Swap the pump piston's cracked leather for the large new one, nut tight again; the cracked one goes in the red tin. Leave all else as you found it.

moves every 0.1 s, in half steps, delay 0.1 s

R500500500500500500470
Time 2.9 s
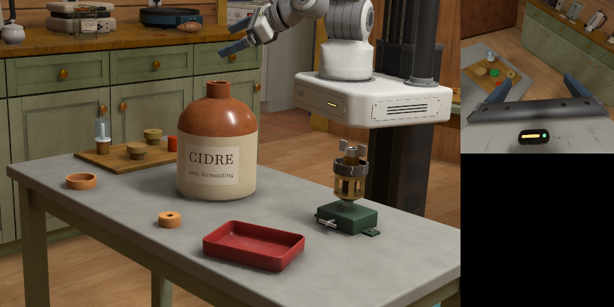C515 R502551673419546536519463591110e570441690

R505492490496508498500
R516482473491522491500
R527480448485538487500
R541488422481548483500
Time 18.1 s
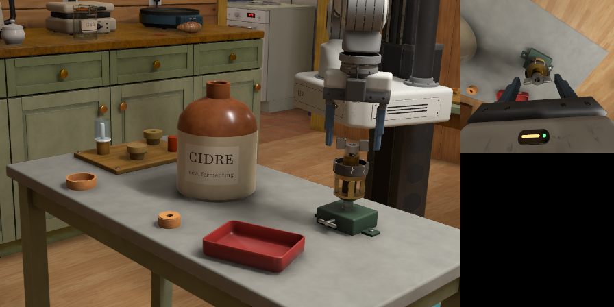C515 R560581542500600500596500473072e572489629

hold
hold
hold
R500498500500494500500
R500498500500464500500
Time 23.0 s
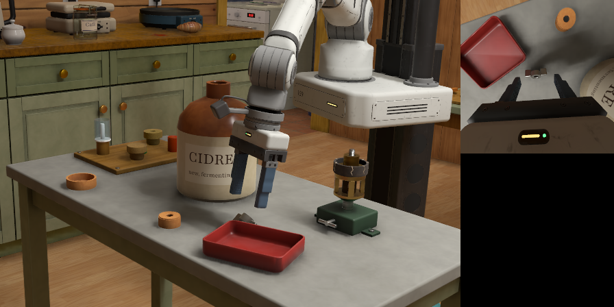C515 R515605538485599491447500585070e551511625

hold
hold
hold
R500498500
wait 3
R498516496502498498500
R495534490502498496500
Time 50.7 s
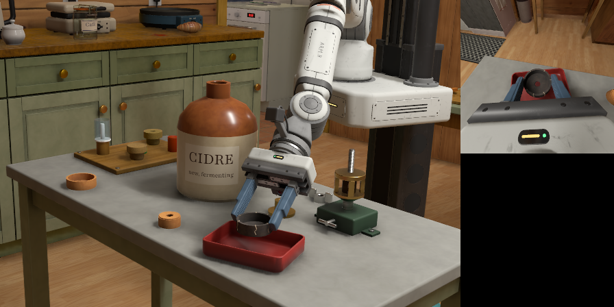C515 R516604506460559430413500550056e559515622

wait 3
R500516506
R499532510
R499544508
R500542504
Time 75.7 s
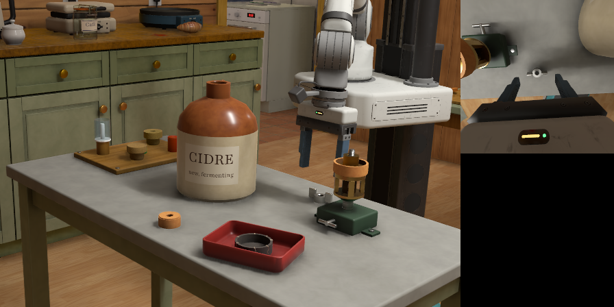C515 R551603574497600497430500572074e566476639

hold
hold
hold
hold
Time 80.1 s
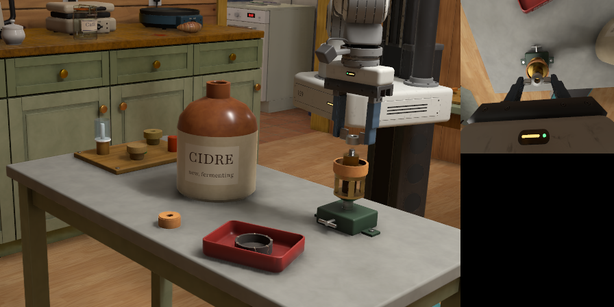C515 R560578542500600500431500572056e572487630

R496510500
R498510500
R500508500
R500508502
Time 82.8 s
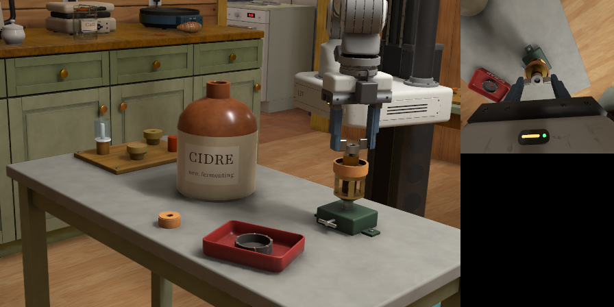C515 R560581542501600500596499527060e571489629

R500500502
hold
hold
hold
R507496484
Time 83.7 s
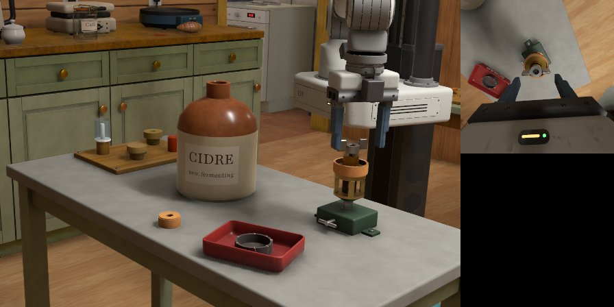C515 R562580538500600501596500527072e573494626

R524496507498498500500
R498500528498488500500
R473500546500478500500
R468500562500472500500
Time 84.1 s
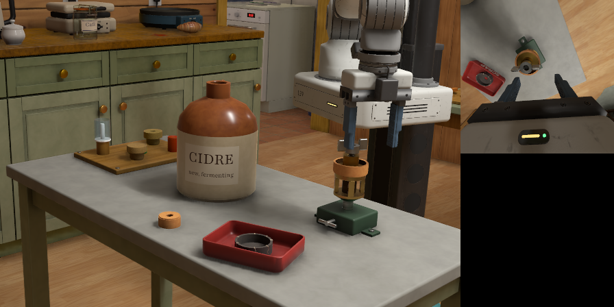C515 R566579539500600500595500531072e575491628

R482500569500472500500
R502498566502472500500
R520498557502470500500
R538500534502470500500
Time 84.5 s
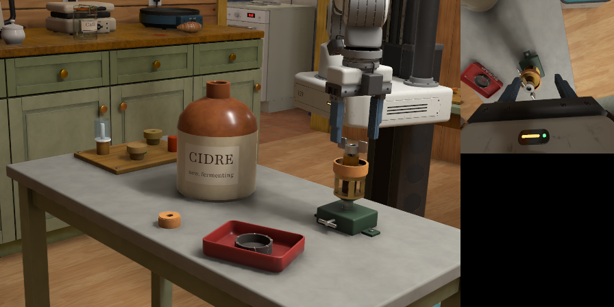C515 R562580550500600500589500546072e573479635

R547500515500472500500
R547500489500472500500
R544500473500472500500
R527500458502472500500
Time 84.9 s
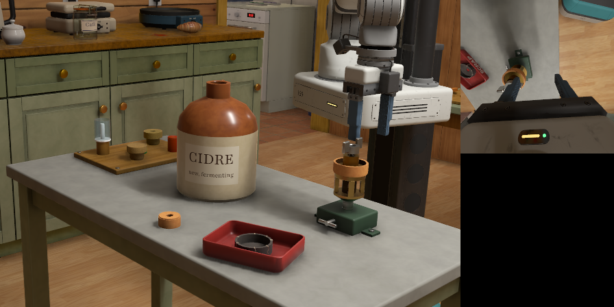C515 R570579556500600500577500564072e577475637

R509500450500470500500
R483500453500470500500
R462500464500472500500
R445500481500472500500
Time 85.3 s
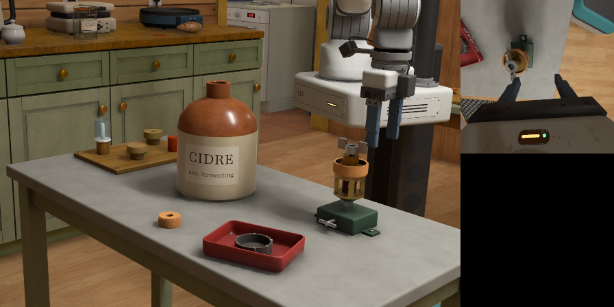C515 R573580546500600500560500580072e578483632

R434500500500470500500
R431500522500470500500
R437500538498472500500
R457500549500472500500
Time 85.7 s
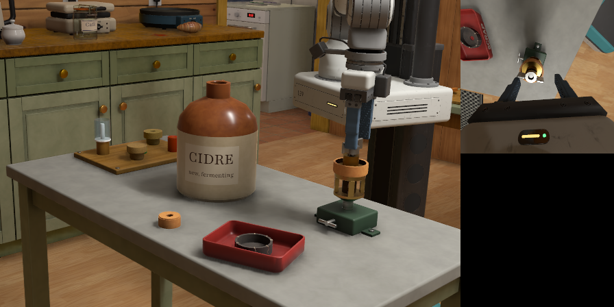C515 R561580546500600501542500591072e572485631

R478500557500472500500
R503500552500472500500
R521500545500472500500
R540500527502472500500
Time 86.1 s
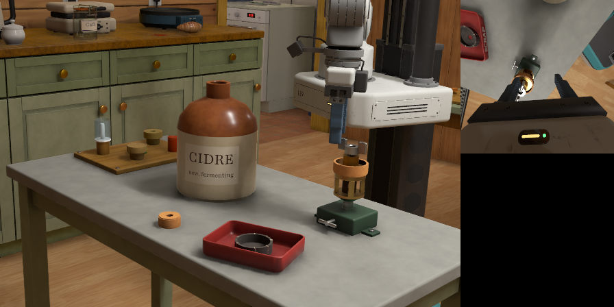C515 R555580556500600500523500597072e569476638

R552500509502470500500
R551500487500470500500
R540500472500472500500
R521500457500472500500
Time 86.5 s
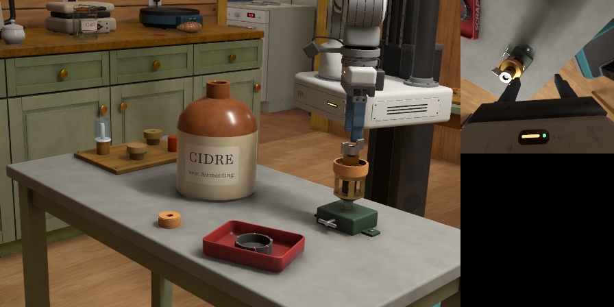C515 R564580558500600500502500600072e574474639

R499500448500472500500
R475500448500470500500
R455500453500470500500
R438500468500472500500
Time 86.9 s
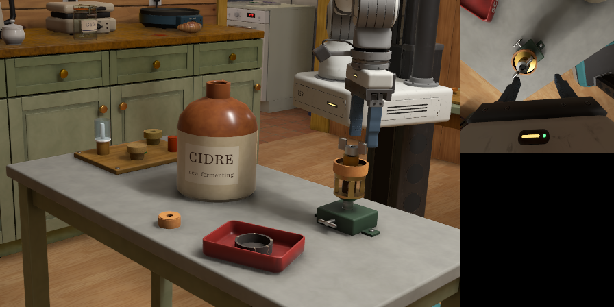C515 R565580549500600500482500598072e574481633

R429500486500472500500
R432500506500472500500
R442500522500472500500
R463500540500472500500
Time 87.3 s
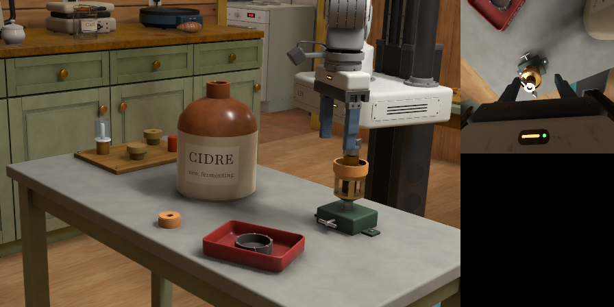C515 R553580545500600501464499593072e568487631

R485500547500472500500
R509500549500472500500
R529500542500470500500
R544498527500470500500
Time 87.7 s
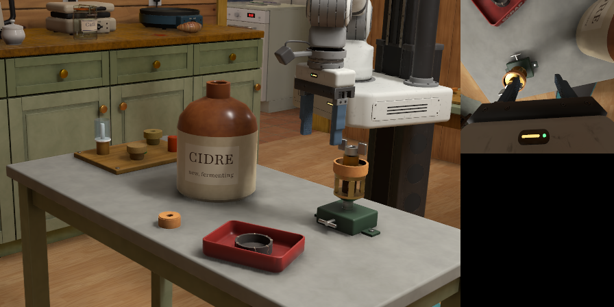C515 R548580554500600500444500583072e566480636

R550498509500472500500
R547500485500472500500
R538502464500470500500
R517502447500470500500
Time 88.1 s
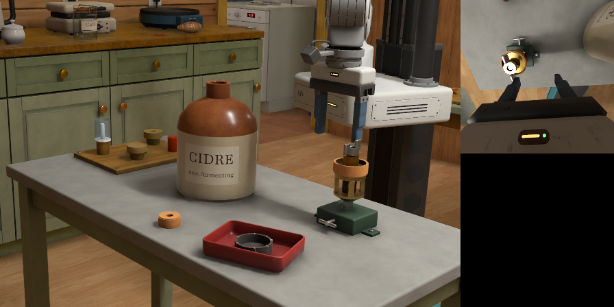C515 R557580556500600500428500569072e570476638

R498500438500472500500
R483500447500478500500
R482500463500484500466
R497500482500492500500
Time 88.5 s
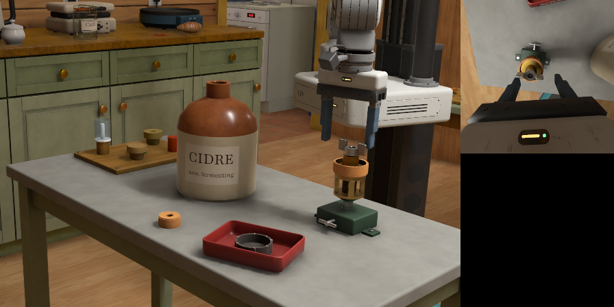C515 R558580546500600500417500555072e571486631

R514504495
R520508499
R514512497
R506510494
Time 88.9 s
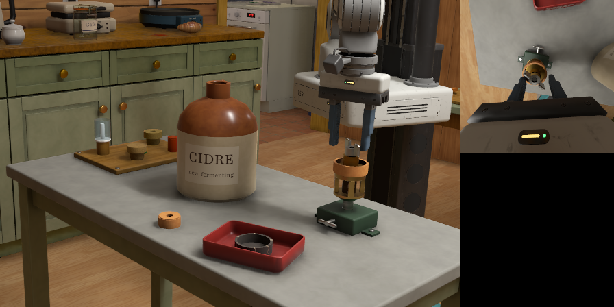C515 R559581543500600500414500551042e571489629

hold
hold
hold
R500500500500536500500
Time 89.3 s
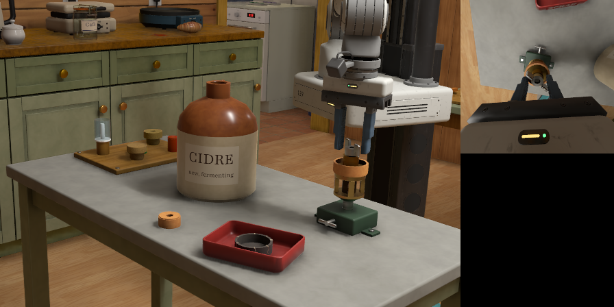C515 R560583542500600500414500551038e572490629

R500500500500574500500
R500500500498592500500
R500500500498594500500
R500500500500594500500
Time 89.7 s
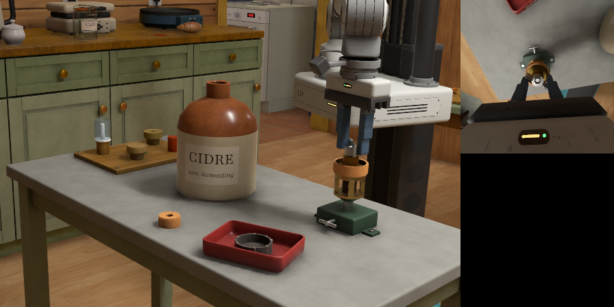C515 R560583542500600500448500586038e571490629

R500498500500594500500
R500500500500594500500
R500500500500596500500
R502500500500596500500
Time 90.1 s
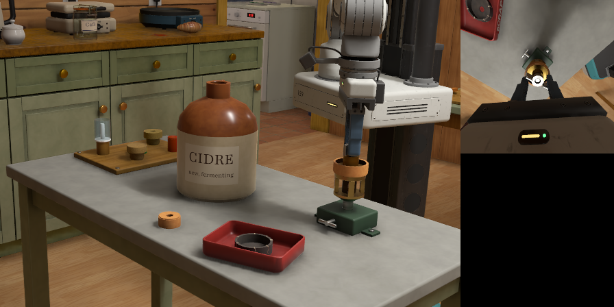C515 R560583542500600500513500599038e571490629

R502500500500594502500
R502500500500594502500
R500500500498594500500
R500500500498594500500
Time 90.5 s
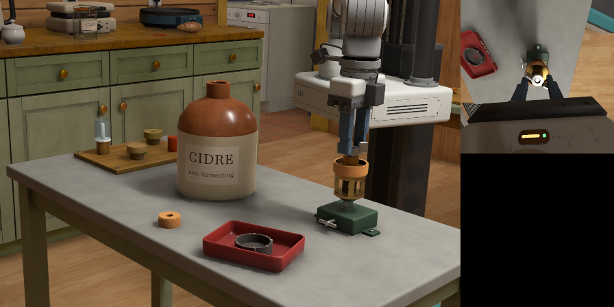C515 R560583542500600501566500575038e572490629

R500500500500594500500
R500500498500594500500
R500500500498594500500
R500500500498596500500
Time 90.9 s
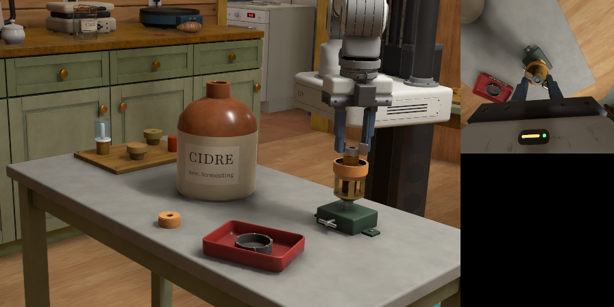C515 R560583542500600500599500510038e571490629

R500500500500596500500
R500500500500594500500
R500500500500594500500
R500500500500594500500
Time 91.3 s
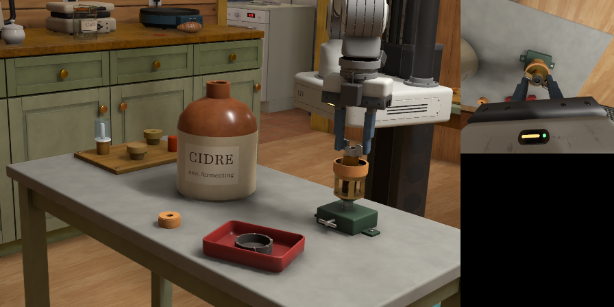C515 R560583542500600500588500453038e572490629

R500500500500594500500
R500500500498594500500
R500500500498594500500
R500498500500596500500
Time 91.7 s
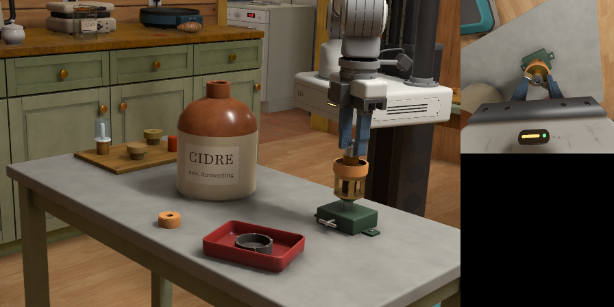C515 R560583542500600500533500406038e571490629

R500500500500596500500
R500500500500594502500
R500500500500594500500
R500500500498594500500
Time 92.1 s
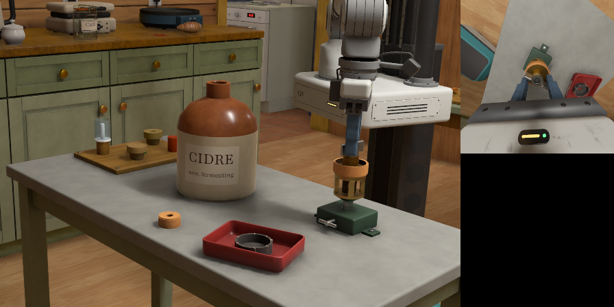C515 R560583542500600501467500406038e571490629

R500500500498594500500
R502500500500594500500
R502500500500594500500
R500500498500594502500
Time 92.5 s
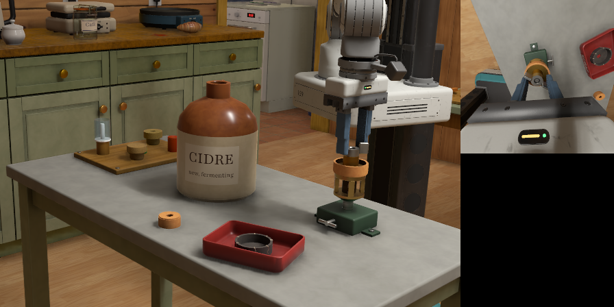C515 R560583542500600500415501447038e571490629

R500498498500588502500
R500500500500558500500
R500500500498524500500
hold
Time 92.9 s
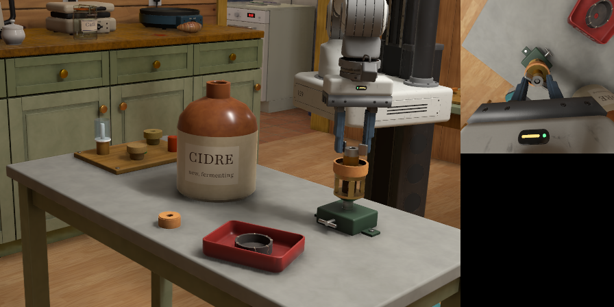C515 R560583542500600501400500493038e571490629

R500498500500500500500
hold
R500500500
R500500500500500500534
hold
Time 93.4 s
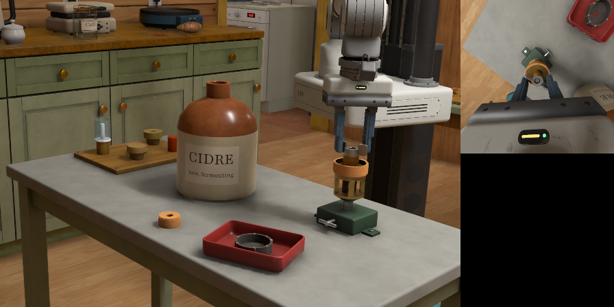C515 R560583542500600500400500495038e571490629

hold
hold
hold
hold
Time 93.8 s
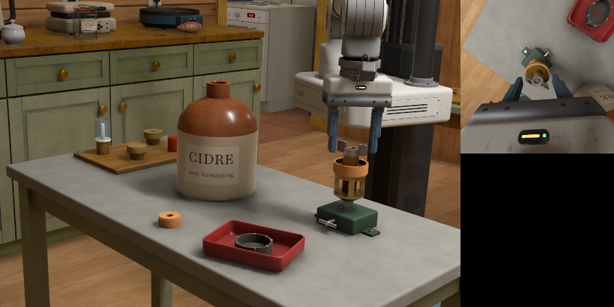C515 R560583542500600500400500495066e571490629

R500500500500492500500
R500500500500454500500
R500500500500414500500
R500500500500392500500
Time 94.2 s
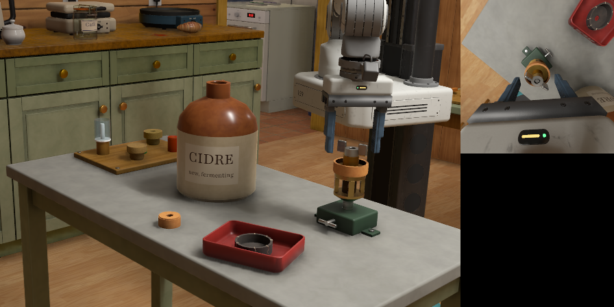C515 R560583542500600500402500483072e571490629

R500498500500388500500
R500498500502388500500
R500500500502388500500
R500502500502386500500
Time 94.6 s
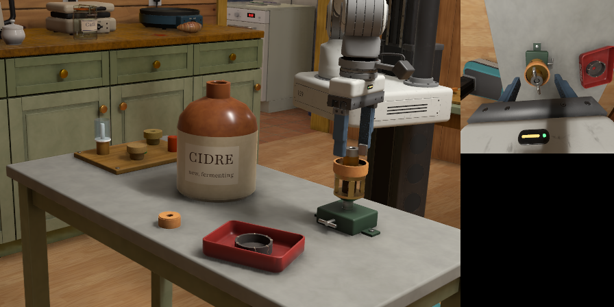C515 R560583542500600500442500419072e572490629

R500500502500386500500
R500498502500386500500
R500498500500388498500
R500500500502388500500
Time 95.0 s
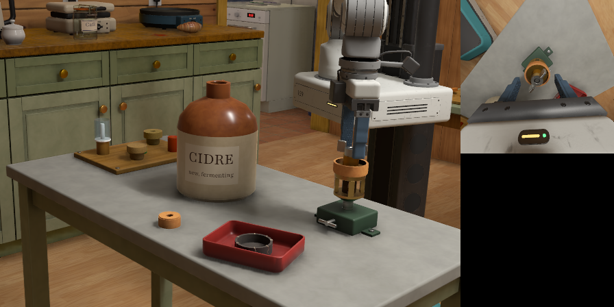C515 R560583542500600500519500402072e572489629

R500500500502386500500
R502500500502386500500
R500500500500388500500
R500500500500388500500
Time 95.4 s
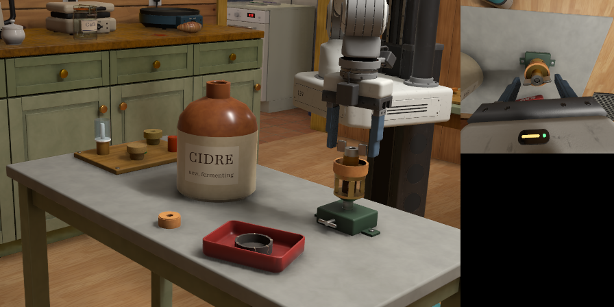C515 R560583542500600500584500445072e572490629

R500498500500394500500
R500498500502430500500
hold
R500500500500496500500
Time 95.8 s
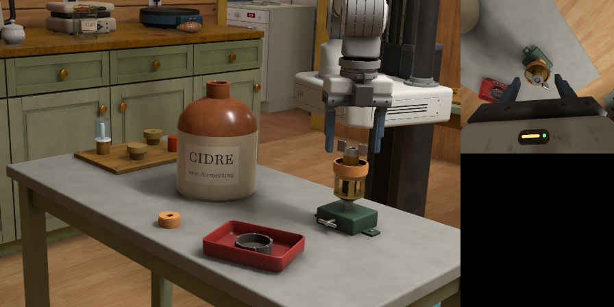C515 R560583542500600500599500511072e572490629

R500500500500500500465
hold
hold
hold
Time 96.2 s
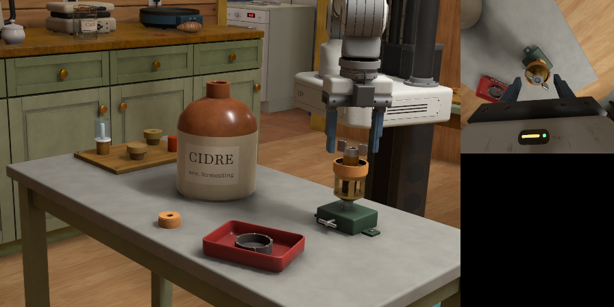C515 R560583542500600500599500513067e571490629

hold
hold
hold
hold
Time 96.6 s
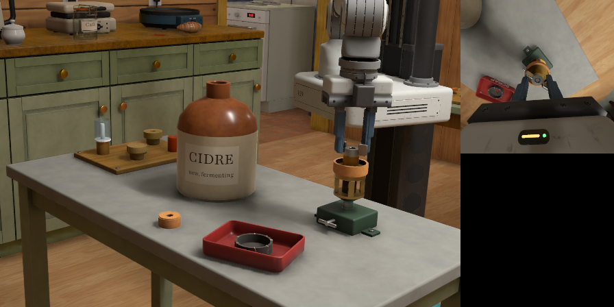C515 R560583542500600500599500513037e571490629

R500500500500536500500
R500500500498572500500
R500500500498590500500
R500500500500590500500
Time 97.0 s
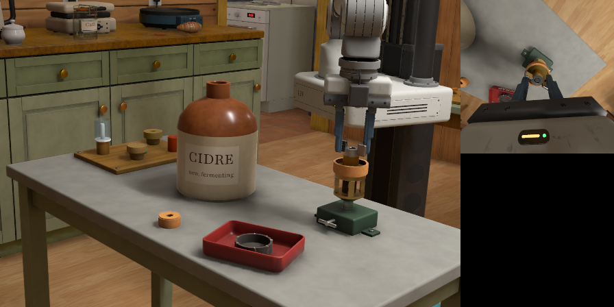C515 R560583542500600500598500481037e571490629

R500500500500590500500
R500500500500496500500
hold
hold
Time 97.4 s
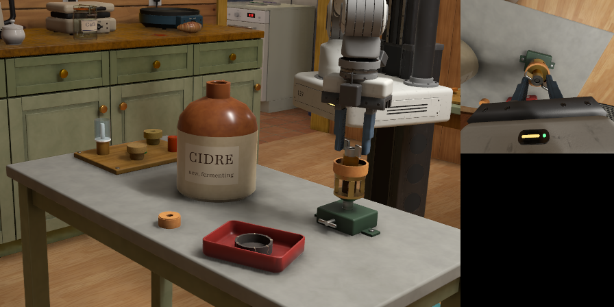C515 R560583542500600500592500460037e571490629

hold
hold
R500500500500490500500
R500496500500480500540
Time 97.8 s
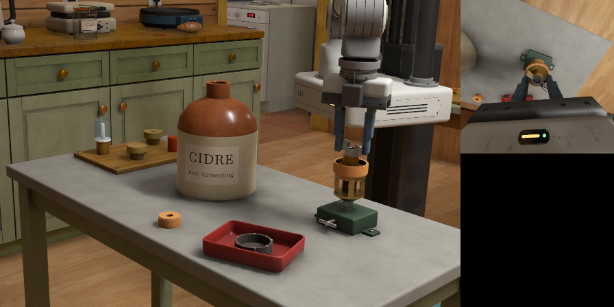C515 R560583542500600500592500461037e571490629

R500478500500484500540
R500456502500492500540
R502434506500498500540
R501422512500500500540
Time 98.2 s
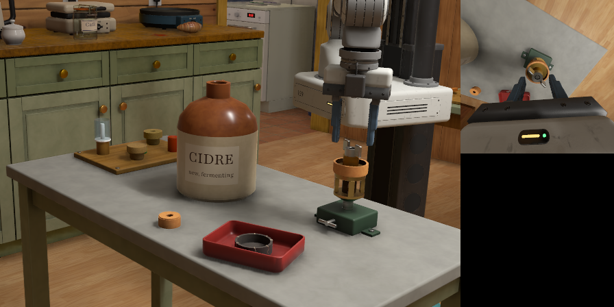C515 R560579542500600500595500470048e572488630

R504412528500500500533
R507410549
R512426571
R511454579
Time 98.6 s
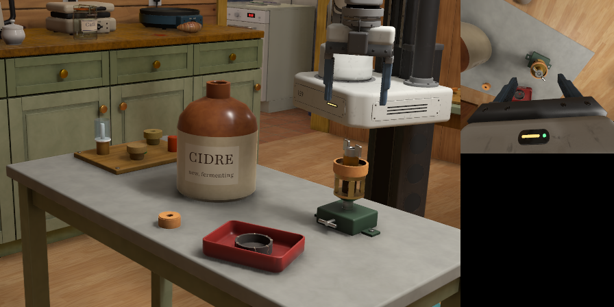C515 R561560550500600500596500471089e573477637

R508494559
R504520530
R501524508
hold
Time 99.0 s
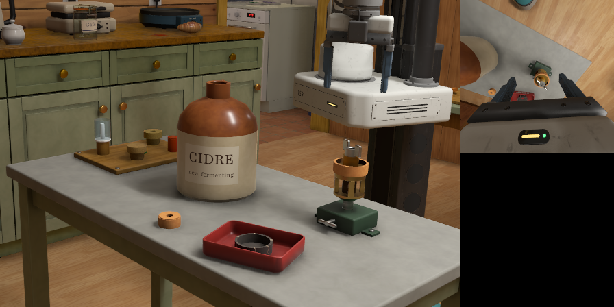C515 R563559560500600500596500470090e574466646

hold
hold
hold
hold
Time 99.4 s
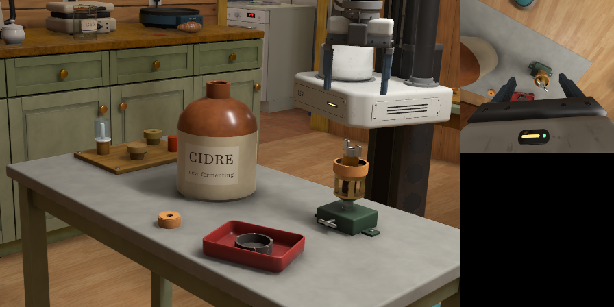C515 R563559560500600500596500470090e574466646

hold
hold
hold
hold
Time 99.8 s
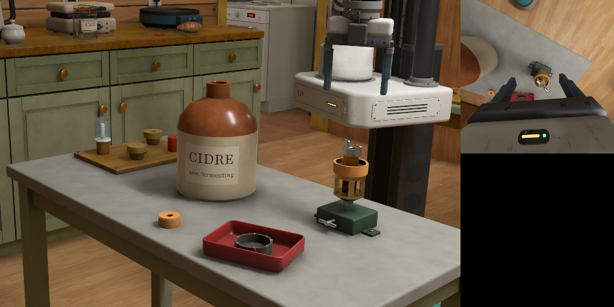C515 R563559560500600500596500470090e574466646

hold
hold
hold
hold
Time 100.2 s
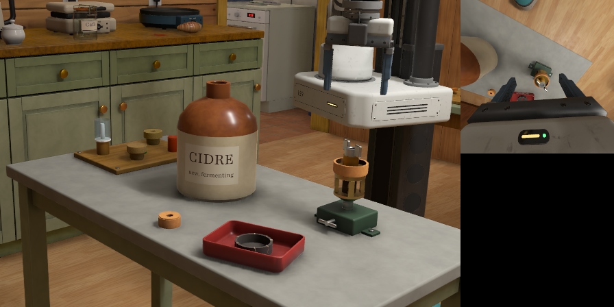C515 R563559560500600500596500470090e574466646

done
